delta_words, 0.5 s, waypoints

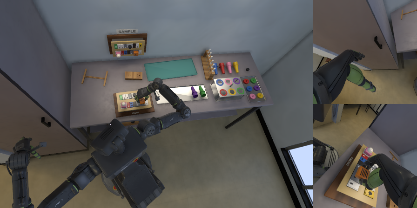R 31 1269 621, 2 100 -1, -98 1 -20, 33, tips 13 22 124, 23 70 126, 4 70 125, -10 43 56, -22 42 51. L -549 1071 203, 0 100 0, 63 0 -78, 96, tips 15 12 123, 21 -106 124, 4 -106 125, -13 -107 122, -28 -104 102. Base. Camera 1377, 10 90 42, 99 -11 0

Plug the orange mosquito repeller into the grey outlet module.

R down 3 tipaway 0 close 15t505546479i498474491m501476489r500500500l501500500 L tipaway 0 B500500500
